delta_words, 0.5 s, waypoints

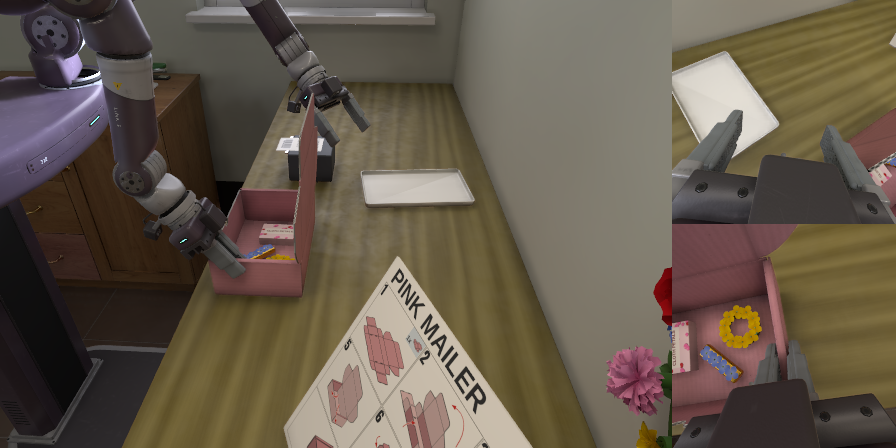R -177 535 648, 58 81 -4, -8 0 -100, 13. L 25 430 979, 56 66 -50, -67 1 -74, 93. Base. Camera 1383, 0 57 82, 100 1 0

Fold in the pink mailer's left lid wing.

R down 4 tipaway 0 close 13 L left 70 down 4 near 19 tipnear 1 cw 16 tipright 4 B500500500
